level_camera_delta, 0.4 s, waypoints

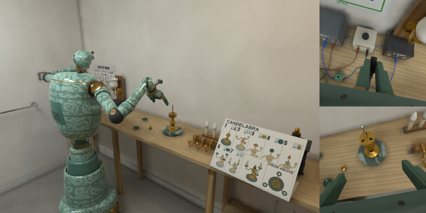R -2 420 1400, 39 77 50, 78 1 -62, 110. L -716 410 2146, 40 79 46, 77 -1 -64, 12. Base. Camera 726, 0 31 95, 100 1 0

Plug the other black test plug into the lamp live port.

R500500500 L564641489497499502488 B500500500
